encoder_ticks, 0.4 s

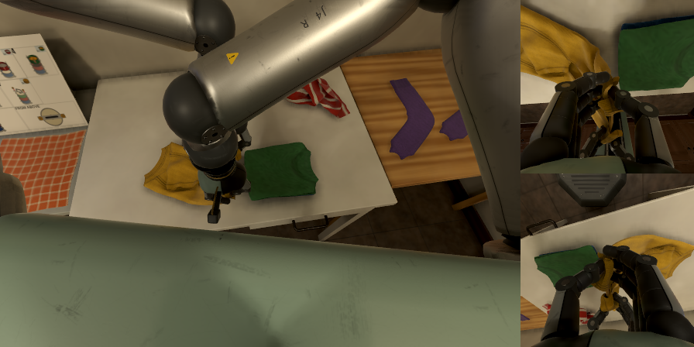R joints 108 -10 -103 118 -68 5 123, 303 100 991, 6 2 -100, -7 100 2, 4, tips 0 -9 143, 23 3 144, 0 13 147, -23 6 145. L joints 107 28 -114 117 -70 11 -89, 423 113 981, -9 0 -100, 6 -100 0, 3, tips 0 9 144, 23 -6 144, 0 -11 147, -23 -6 145. Torso joints 791. Base. Head 6 64. Camera 116 8 1496, 43 4 -90, 10 -100 0
3280,1937,873,3387,1269,2102,3446,4,0,-9,143,23,3,144,0,13,147,-23,6,145,3264,2363,756,3384,1255,2177,1039,3,0,9,144,23,-6,144,0,-11,147,-23,-6,145,791,0,0,2048,2112,2779

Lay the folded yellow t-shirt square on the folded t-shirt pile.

3307,1992,891,3420,1265,2131,3386,0,0,1,139,23,3,144,0,2,143,-23,2,144,3299,2342,764,3361,1253,2225,1090,0,0,0,139,23,-4,144,0,-3,144,-23,-3,144,791,0,0,2048,2112,2779
